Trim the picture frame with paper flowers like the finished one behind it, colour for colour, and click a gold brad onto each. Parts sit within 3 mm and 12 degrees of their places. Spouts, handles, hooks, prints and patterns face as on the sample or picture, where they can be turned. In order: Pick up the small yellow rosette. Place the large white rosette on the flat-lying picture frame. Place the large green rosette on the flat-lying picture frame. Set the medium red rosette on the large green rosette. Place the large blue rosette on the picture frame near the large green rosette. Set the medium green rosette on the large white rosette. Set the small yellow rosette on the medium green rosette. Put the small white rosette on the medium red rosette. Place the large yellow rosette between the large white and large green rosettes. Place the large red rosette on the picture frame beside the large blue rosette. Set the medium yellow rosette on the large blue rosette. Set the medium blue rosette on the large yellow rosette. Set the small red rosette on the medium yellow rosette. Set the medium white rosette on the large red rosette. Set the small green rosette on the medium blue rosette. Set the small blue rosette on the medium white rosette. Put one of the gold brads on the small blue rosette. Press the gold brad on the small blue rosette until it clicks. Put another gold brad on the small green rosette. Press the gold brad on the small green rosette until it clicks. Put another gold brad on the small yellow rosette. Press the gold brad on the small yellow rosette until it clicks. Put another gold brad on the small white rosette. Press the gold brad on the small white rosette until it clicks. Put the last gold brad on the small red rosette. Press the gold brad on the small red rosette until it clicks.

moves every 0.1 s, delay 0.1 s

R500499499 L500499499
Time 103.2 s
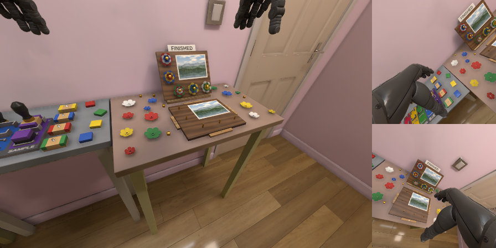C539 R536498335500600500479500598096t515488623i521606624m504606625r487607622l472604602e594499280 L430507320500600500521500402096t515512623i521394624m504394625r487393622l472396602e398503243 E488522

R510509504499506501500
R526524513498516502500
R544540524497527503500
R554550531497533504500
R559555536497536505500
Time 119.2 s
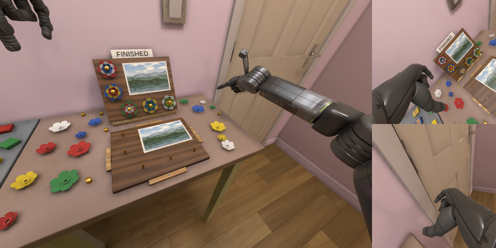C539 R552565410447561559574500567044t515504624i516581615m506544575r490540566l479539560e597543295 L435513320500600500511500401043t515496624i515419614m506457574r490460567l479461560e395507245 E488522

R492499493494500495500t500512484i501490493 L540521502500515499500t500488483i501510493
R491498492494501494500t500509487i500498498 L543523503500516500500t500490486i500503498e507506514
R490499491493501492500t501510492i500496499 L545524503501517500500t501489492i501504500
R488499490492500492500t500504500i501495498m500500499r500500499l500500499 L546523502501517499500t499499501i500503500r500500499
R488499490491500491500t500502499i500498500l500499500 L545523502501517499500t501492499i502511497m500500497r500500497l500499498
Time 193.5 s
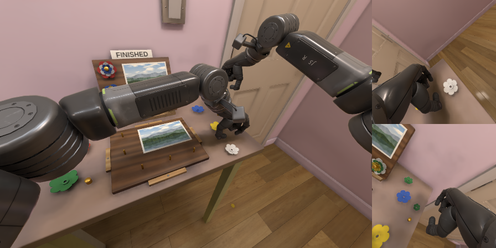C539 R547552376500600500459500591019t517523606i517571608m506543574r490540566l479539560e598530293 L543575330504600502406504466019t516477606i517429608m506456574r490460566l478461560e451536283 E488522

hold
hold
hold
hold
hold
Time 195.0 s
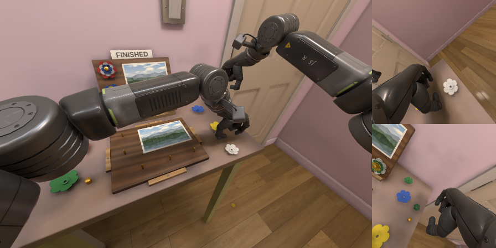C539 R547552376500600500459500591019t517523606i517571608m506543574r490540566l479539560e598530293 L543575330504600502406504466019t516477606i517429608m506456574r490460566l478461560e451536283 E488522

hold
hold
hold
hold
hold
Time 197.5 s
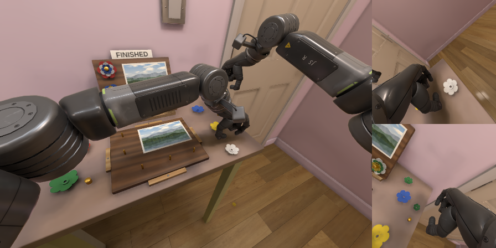C539 R547552376500600500459500591019t517523606i517571608m506543574r490540566l479539560e598530293 L543575330504600502406504466019t516477606i517429608m506456574r490460566l478461560e451536283 E488522

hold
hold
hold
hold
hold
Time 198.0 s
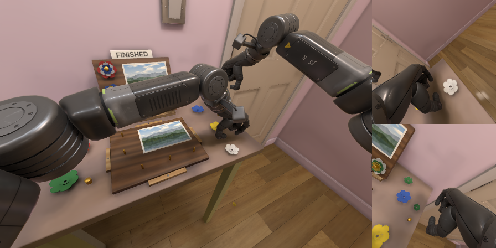C539 R547552376500600500459500591019t517523606i517571608m506543574r490540566l479539560e598530293 L543575330504600502406504466019t516477606i517429608m506456574r490460566l478461560e451536283 E488522

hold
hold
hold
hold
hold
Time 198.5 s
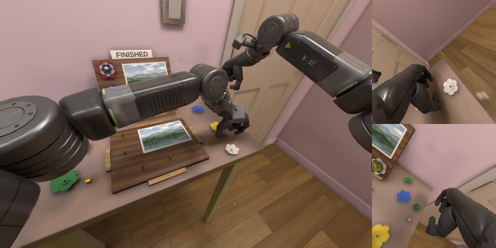C539 R547552376500600500459500591019t517523606i517571608m506543574r490540566l479539560e598530293 L543575330504600502406504466019t516477606i517429608m506456574r490460566l478461560e451536283 E488522

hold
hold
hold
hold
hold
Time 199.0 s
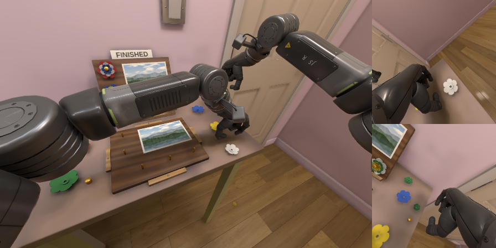C539 R547552376500600500459500591019t517523606i517571608m506543574r490540566l479539560e598530293 L543575330504600502406504466019t516477606i517429608m506456574r490460566l478461560e451536283 E488522

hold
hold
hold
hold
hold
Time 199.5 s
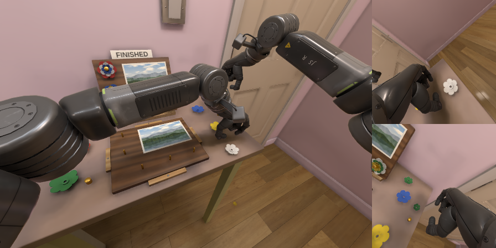C539 R547552376500600500459500591019t517523606i517571608m506543574r490540566l479539560e598530293 L543575330504600502406504466019t516477606i517429608m506456574r490460566l478461560e451536283 E488522

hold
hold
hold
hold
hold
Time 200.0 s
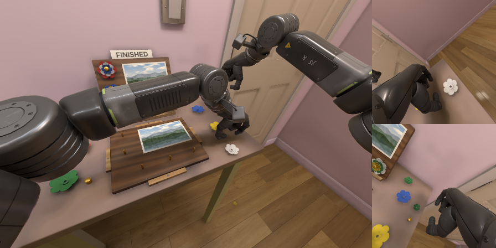C539 R547552376500600500459500591019t517523606i517571608m506543574r490540566l479539560e598530293 L543575330504600502406504466019t516477606i517429608m506456574r490460566l478461560e451536283 E488522

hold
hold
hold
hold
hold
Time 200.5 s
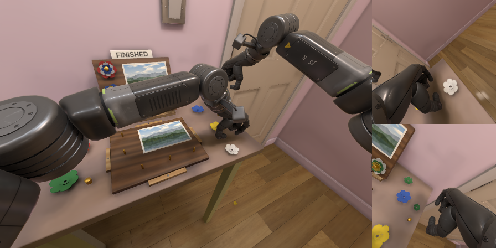C539 R547552376500600500459500591019t517523606i517571608m506543574r490540566l479539560e598530293 L543575330504600502406504466019t516477606i517429608m506456574r490460566l478461560e451536283 E488522

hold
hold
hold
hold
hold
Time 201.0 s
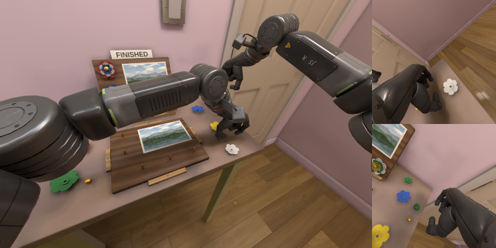C539 R547552376500600500459500591019t517523606i517571608m506543574r490540566l479539560e598530293 L543575330504600502406504466019t516477606i517429608m506456574r490460566l478461560e451536283 E488522

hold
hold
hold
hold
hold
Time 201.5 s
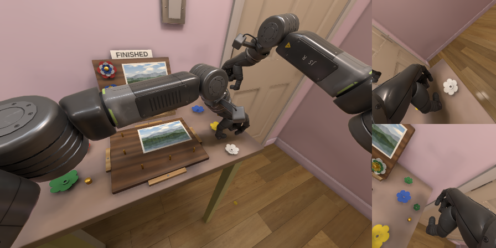C539 R547552376500600500459500591019t517523606i517571608m506543574r490540566l479539560e598530293 L543575330504600502406504466019t516477606i517429608m506456574r490460566l478461560e451536283 E488522

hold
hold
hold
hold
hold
